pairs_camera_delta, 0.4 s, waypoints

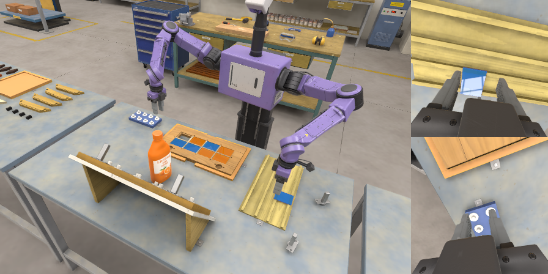R -259 -147 1414, -4 79 61, -58 48 -66, 35. L 306 199 1069, -4 79 61, 45 -53 72, 67. Base. Camera 865, 4 -79 -61

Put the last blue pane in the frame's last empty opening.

R: position x=+0 y=+0 z=+0 | L: position x=+24 y=+32 z=-6 rotation rx=-0.3 ry=+0.1 rz=-0.2 | base forward=+0 left=+0 turn_left=+0.0
